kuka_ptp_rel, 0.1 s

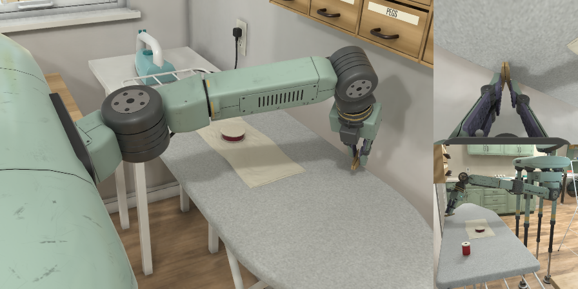R joints 69 103 94 40 101 77 -54, 304 -799 934, 26 -45 -85, 84 55 -4, 14. Torso joints 590. Camera -326 -158 1429, 78 -39 -49, -44 -90 1

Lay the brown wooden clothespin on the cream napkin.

PTP_REL {A1 -0.18, A2 0.07, A3 -0.02, A4 0.34, A5 0.00, A6 0.03, A7 -0.17}
GRIP(0.0)
